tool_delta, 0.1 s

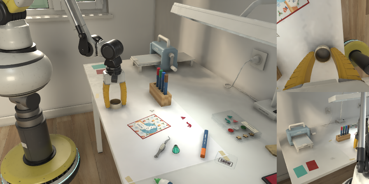R -103 524 872, 1 100 0, -95 1 -33, 54. Camera 1280, 0 46 89, 100 0 0

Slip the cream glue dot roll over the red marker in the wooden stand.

R500500495500500500496
